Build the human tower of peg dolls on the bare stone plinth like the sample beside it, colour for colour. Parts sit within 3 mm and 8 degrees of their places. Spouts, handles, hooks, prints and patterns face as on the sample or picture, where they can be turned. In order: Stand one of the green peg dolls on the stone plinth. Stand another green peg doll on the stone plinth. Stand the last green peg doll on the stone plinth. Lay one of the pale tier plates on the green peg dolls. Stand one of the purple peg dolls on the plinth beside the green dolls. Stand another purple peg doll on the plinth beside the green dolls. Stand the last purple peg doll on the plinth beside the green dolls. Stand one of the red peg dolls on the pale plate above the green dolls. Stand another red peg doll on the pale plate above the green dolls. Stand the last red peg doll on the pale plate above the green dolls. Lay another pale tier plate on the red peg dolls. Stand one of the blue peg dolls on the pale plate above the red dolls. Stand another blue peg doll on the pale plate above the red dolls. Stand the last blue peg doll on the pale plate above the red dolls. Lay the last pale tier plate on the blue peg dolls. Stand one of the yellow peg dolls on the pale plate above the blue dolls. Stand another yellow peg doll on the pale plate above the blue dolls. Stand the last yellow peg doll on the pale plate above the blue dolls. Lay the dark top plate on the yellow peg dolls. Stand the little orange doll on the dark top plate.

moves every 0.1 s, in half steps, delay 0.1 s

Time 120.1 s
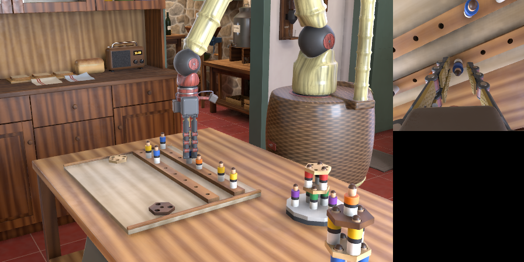C516 R490620601500600500482500598031e546469636

R503496504
hold
hold
hold
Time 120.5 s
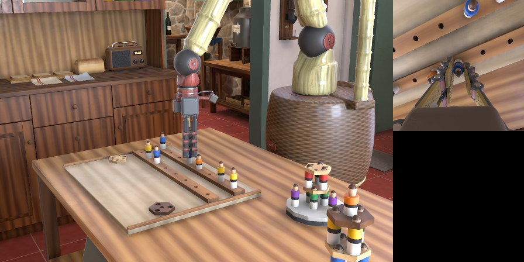C516 R490620601500600500482500598018e546469636

R500486502
R502474502
R506454499
R513442493
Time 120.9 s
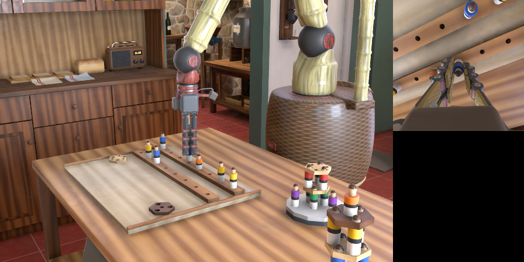C516 R491617601500600500482500598018e547467637

R522434479
R536438468502498500500
R552442453
R564448442500496498500
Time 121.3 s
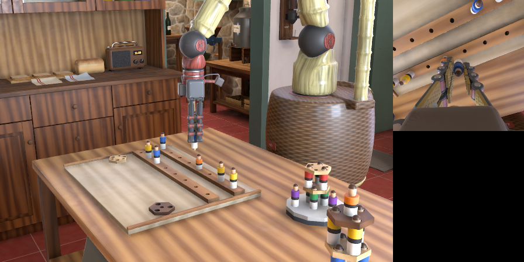C516 R496604596499600500481500598018e554460638

R575454434
R578462431498496498500
R580468429
R582472429500496498500
